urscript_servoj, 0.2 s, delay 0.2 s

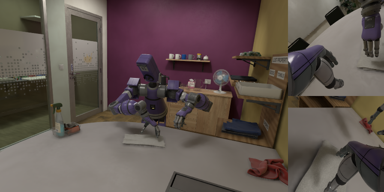R joints 101 19 -63 92 78 -80 -28, 509 48 57, 6 -13 -99, -4 99 -13, 96, tips 15 -13 123, 21 101 126, 3 107 125, -13 107 122. L joints 95 64 -41 105 85 -71 -4, 560 253 164, 7 -6 -100, -78 61 -9, 47, tips 15 -16 124, 21 -78 125, 4 -78 125, -12 -78 121. Torso joints 282. Base. Camera 1699 204 617, -96 -17 -22, -19 98 4
servoj([1.7671, 0.3294, -1.1046, 1.6141, 1.3629, -1.4047, -0.4947]) # right
rq_move(0) # right
set_thumb([0.015, -0.013, 0.123]) # right
set_index([0.021, 0.101, 0.126]) # right
set_middle([0.003, 0.107, 0.125]) # right
set_ring([-0.013, 0.107, 0.122]) # right
servoj([1.6530, 1.1130, -0.7185, 1.8294, 1.4823, -1.2354, -0.0735]) # left
rq_move(130) # left
set_thumb([0.015, -0.016, 0.124]) # left
set_index([0.021, -0.078, 0.125]) # left
set_middle([0.004, -0.078, 0.125]) # left
set_ring([-0.012, -0.078, 0.121]) # left
set_torso([0.282])
set_base([0.000, 0.000, 0.0000])

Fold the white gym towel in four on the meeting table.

servoj([1.6973, 0.4244, -1.0317, 1.6101, 1.4650, -1.3555, -0.7129]) # right
set_index([0.021, 0.105, 0.124]) # right
set_middle([0.004, 0.107, 0.125]) # right
set_ring([-0.013, -0.079, 0.121]) # left
set_base([0.000, 0.000, 0.0002])
